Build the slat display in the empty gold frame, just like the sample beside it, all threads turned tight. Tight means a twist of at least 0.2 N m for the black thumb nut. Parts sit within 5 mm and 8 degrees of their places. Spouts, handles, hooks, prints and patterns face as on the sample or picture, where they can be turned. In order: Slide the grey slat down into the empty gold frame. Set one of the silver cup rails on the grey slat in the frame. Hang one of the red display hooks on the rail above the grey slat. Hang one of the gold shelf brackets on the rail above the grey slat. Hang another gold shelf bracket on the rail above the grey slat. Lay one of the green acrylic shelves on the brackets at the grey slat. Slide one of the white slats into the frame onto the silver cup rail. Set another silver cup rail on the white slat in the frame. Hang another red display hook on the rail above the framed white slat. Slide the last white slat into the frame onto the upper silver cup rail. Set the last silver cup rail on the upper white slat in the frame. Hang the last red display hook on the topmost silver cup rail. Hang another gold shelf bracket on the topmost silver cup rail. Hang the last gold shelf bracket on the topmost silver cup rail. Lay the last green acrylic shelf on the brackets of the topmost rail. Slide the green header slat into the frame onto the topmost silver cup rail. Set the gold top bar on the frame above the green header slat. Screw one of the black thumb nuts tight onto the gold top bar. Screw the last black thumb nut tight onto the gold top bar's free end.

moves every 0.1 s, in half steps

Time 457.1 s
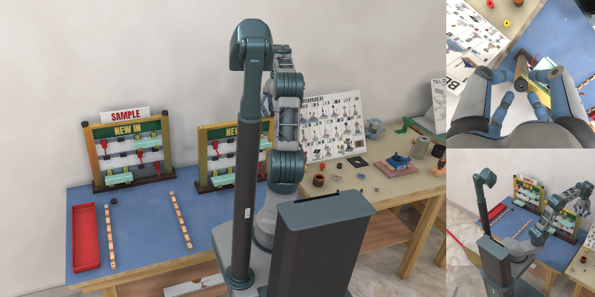C533 R563689608500600500406500467048t500467657i534500657m500534658r467500657e560627535

R500500500500388500500t500510500i490500500m500489500r510500500
R500500500500388500500t500511500i488500500m500488500r511500500
R500500500500408500500t500512500i488500500m500487500r511500500
R500500500500452500500t500505500i494500500m500494500r505500500
R500500500502486499500t500505498i492500496m500491496r508500497
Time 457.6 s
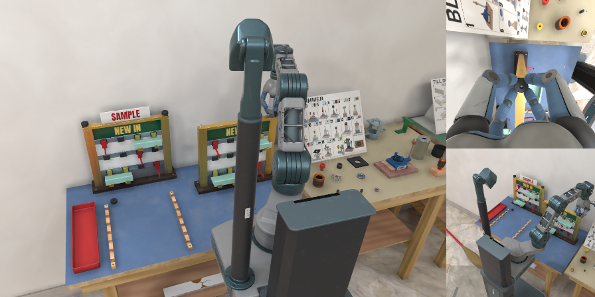C533 R563689608500600500460500409026t500478657i524500658m500523658r478500657e563628536

Rt500511493i481500489m500481489r517500490
Rt500515491i475500485m500475485r523500487
Rt500517491i473500484m500473484r523500486
R500498500500522500500t500519490i469500481m500470481r527500483
R500498500500564500500
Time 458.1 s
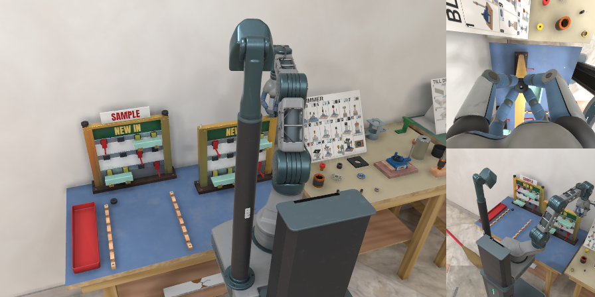C533 R563689608500600501456501410021t500480656i521500656m500521657r481500655e563628535

R500496500501598502500t500517491i472500483m500472483r524500485
R498496501501612502500t500512494i479500488m500479488r518500490
R498496501501614502500
R497496499500614500500t500513493i477500487m500477487r519500489
R497496499500614500500t500515492i474500485m500474485r522500487
